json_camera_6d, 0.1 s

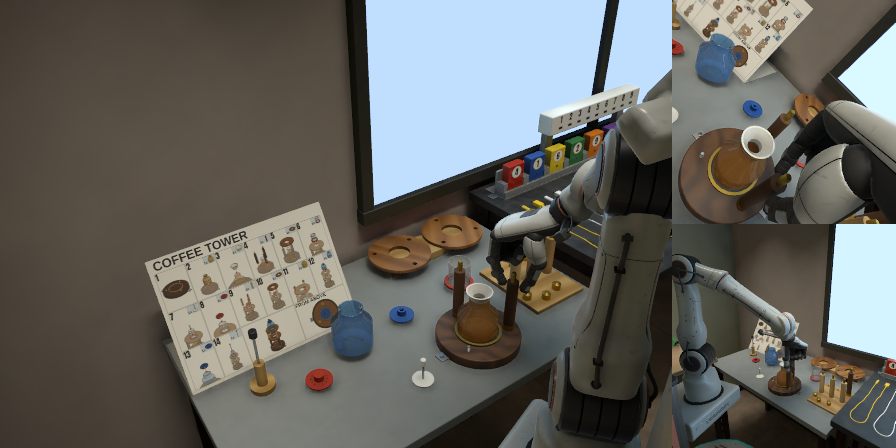R 380 122 1251, 6 86 51, -75 -30 59, 15, tips 20 39 177, 25 88 178, 10 63 98, -14 59 89, -31 57 80. Base. Camera 935, -7 -85 -52
{"arm": {"position": [0.380, 0.122, 1.251], "rotation": [-0.662, 0.417, -0.624, -0.748, -0.300, 0.592], "gripper": 0.015, "thumb": [0.020, 0.039, 0.177], "index": [0.025, 0.088, 0.178], "middle": [0.010, 0.063, 0.098], "ring": [-0.014, 0.059, 0.089], "little": [-0.031, 0.057, 0.080]}, "base": [0.000, 0.000, 0.000]}

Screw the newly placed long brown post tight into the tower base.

{"arm": {"position": [0.380, 0.122, 1.251], "rotation": [-0.662, 0.416, -0.624, -0.747, -0.300, 0.593], "gripper": 0.006, "thumb": [0.004, 0.047, 0.177], "index": [0.040, 0.081, 0.178], "middle": [0.010, 0.063, 0.098], "ring": [-0.014, 0.059, 0.089], "little": [-0.030, 0.057, 0.080]}, "base": [0.000, 0.000, 0.000]}
